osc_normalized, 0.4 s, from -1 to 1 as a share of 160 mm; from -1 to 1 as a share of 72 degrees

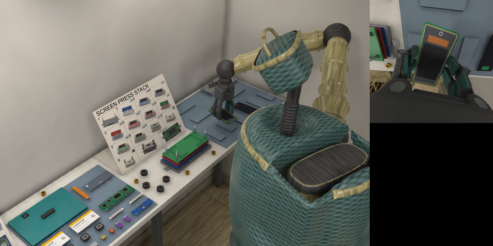R 645 -208 107, 0 0 -100, 11 -99 0, 67. Base. Camera -717 855 1306, 68 -43 -59, -52 -85 1

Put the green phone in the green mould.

[-0.151, 0.539, 0.159, 0.001, -0.004, -0.390, 0.02, 0.000, 0.000, 0.000]
